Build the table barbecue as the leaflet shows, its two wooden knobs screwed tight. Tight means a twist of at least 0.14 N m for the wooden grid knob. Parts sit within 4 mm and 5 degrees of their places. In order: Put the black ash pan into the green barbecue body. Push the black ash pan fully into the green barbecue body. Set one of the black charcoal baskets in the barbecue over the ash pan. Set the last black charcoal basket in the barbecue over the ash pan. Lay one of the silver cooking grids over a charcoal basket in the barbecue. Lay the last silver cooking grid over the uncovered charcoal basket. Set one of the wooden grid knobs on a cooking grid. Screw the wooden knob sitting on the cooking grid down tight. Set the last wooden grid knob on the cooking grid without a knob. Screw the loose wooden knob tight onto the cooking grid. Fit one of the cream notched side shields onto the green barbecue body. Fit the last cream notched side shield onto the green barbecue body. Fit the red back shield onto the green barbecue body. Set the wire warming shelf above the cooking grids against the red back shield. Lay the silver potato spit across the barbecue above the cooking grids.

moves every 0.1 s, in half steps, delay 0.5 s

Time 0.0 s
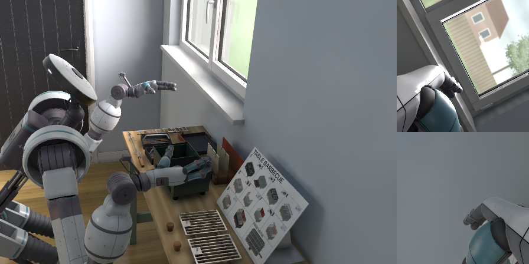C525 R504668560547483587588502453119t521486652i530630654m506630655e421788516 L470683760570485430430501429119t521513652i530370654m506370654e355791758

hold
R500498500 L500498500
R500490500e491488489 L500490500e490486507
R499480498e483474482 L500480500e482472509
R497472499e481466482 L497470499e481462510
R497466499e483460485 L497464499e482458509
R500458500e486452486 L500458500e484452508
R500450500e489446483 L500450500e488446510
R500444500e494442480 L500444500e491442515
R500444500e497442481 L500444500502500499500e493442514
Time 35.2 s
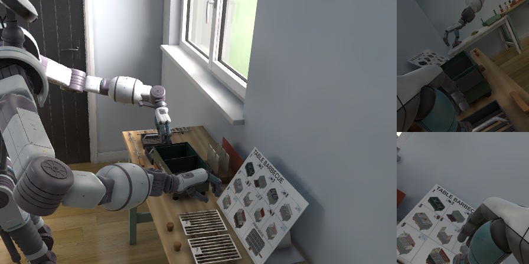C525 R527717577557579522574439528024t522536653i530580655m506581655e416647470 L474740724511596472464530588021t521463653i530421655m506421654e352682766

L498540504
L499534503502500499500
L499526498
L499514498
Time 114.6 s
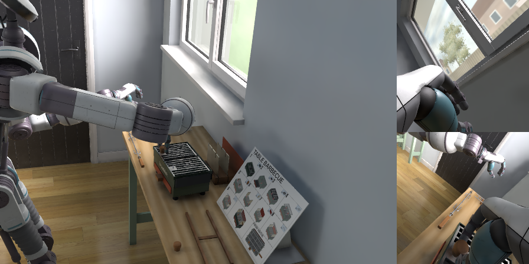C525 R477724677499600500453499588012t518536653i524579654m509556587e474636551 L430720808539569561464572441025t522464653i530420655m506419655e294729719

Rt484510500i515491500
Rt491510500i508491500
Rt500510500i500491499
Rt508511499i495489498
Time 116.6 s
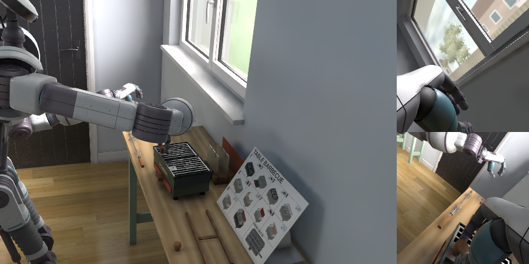C525 R477724677499600500453499588012t519536653i524580654m509556587e474636551 L430719808539569561464572441025t522464653i530420655m506419655e294729719

Rt488510500i511491500
Rt497510500i504491499
R500500500t506511499i497490498
Rt509511499i494489498
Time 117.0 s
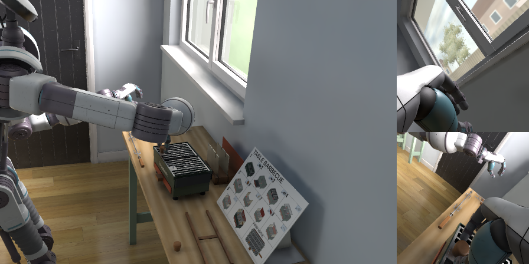C525 R476724677499600500453499588018t518532653i526585655m509556587e474636551 L430719808539569561464572441025t522464653i530420655m506419655e294729719

Rt510506500i495493498
Ri495494498
Rt510504500i494494498
Rt511505499i493494498
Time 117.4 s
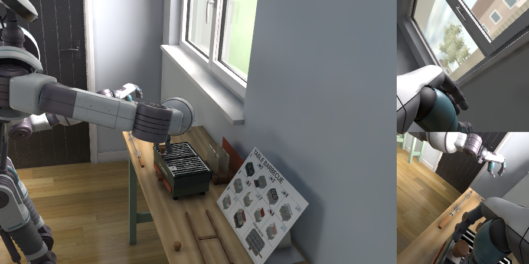C525 R476724677499600500453499588003t502542653i542575654m509556587e474636551 L430719808539569561464572441025t522464653i530420655m506419655e294729719

Rt513505498i493495497
Rt514506498i493494497
Rt514508497i493493497
Rt513509497i494492497
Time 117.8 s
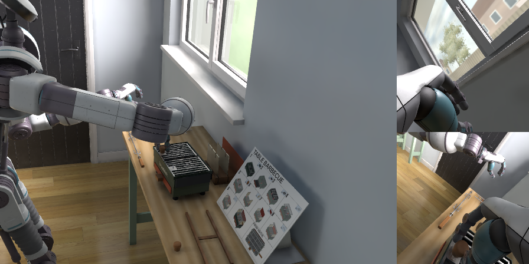C525 R476724677499600500453499588000t505544653i539574655m509556587e474636551 L430719808539569561464572441025t522464653i530420655m506419655e294729719

Rt511511497i496492497
Rt505500500i497502500
Rt503497499i499505500
Rt502496499i500506500
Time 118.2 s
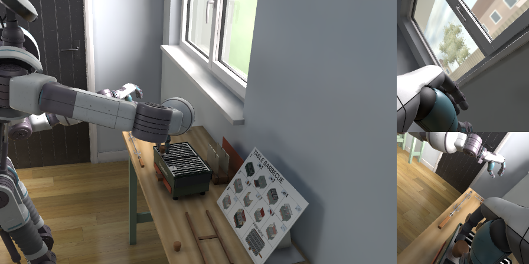C525 R476724677499600500453499588007t510539653i533577655m509556587e474636551 L430719808539569561464572441025t522464653i530420655m506419655e294729719

Rt497498500i505503500
Rt488502500i511499500
Rt483507500i516493500
Rt485510500i514491500
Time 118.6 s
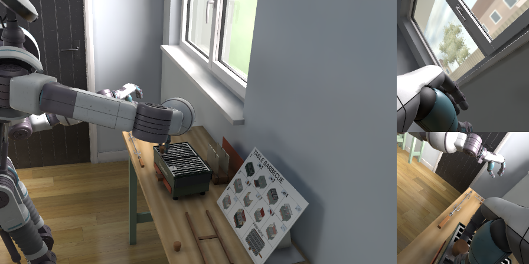C525 R477724677499600501453499588012t519535654i524580654m509556587e474636551 L430720808539569561464572441025t522464653i530420655m506419655e294729719

Rt493510500i506491500
Rt502511500i498491499
Rt508511499i494489498
Rt510507500
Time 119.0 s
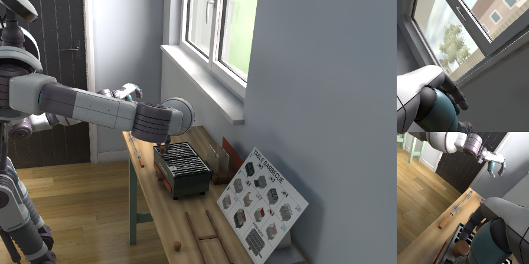C525 R476724677499600500453499588018t516532653i529585655m509556587e474636551 L430719808539569561464572441025t522464653i530420655m506419655e294729719

Rt509505500i495493498
Rt510505499i495494497
Rt511505499i494494497
Rt512505498i493495497
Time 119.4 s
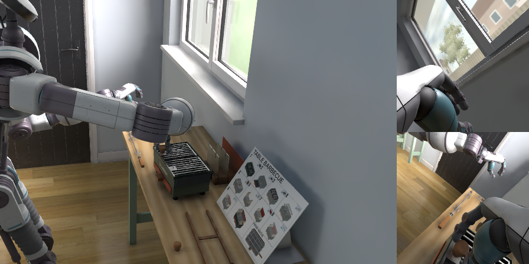C525 R476724677499600500453499588000t503544653i541574655m509556587e474636551 L430719808539569561464572441025t522464653i530420655m506419655e294729719

Rt513505498i492494497
Rt514507498i492493497
Rt513509497i493492497
Rt511510497i495492497
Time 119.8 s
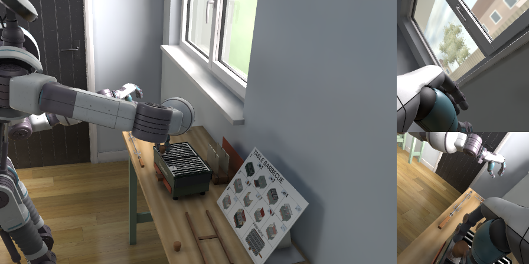C525 R476724677499600500453499588001t506544653i538574655m509556587e474636551 L430719808539569561464572441025t522464653i530420655m506419655e294729719

Rt506500499i497502500
Rt504498499i499504500
Rt503496500i500506500
Rt499498500i502504500
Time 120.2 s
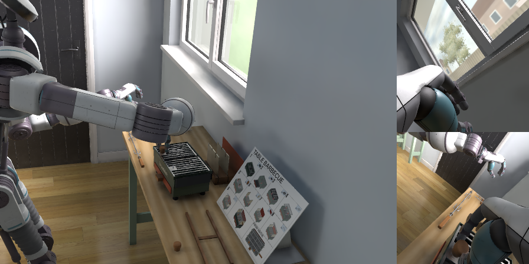C525 R477724677499600500453499588009t513538653i529579655m509556587e474636551 L430719808539569561464572441025t522464653i530420655m506419655e294729719

Rt491501500i508501500
Rt484505500i514495500
Rt483509500i516491500
Rt489510500i510491500
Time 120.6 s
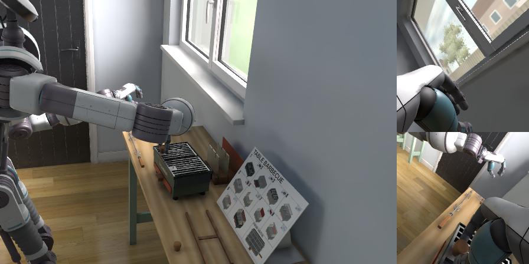C525 R477724677499600500453499588014t520534653i524582655m509556587e474636551 L430719808539569561464572441025t522464653i530420655m506419655e294729719

Rt499510499i502491499
Rt507511499i495490498
Rt510510499i494489497
Rt509505500i495493498
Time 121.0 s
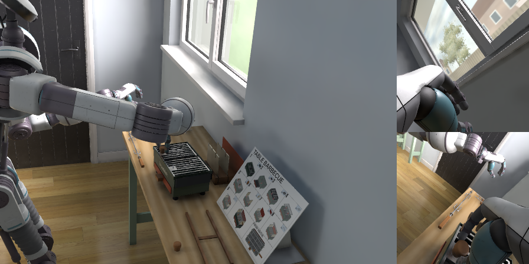C525 R476724677499600500453499588016t512534653i532584655m509556587e474636551 L430719808539569561464572441025t522464653i530420655m506419655e294729719

Rt510505500i495494498
Rt510504500i494494498
Rt512505499i494495498
Rt513505498i493494497
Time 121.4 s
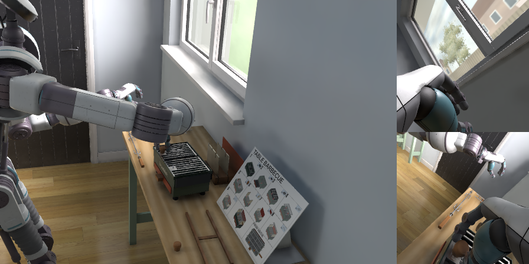C525 R476724677499600500453499588000t503545653i541574654m509556587e474636551 L430719808539569561464572441025t522464653i530420655m506419655e294729719

Rt514506498i493494497
Rt514508497i493493497
Ri494492497
Rt511511497
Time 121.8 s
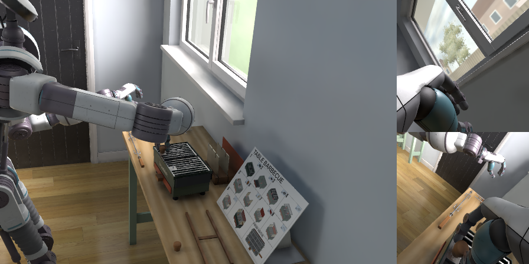C525 R476724677499600500453499588002t506543653i537575655m509556587e474636551 L430719808539569561464572441025t522464653i530420655m506419655e294729719

Rt505499500i497503500
R497500499t503496499i499506500
hold
Rt495499500i506503500
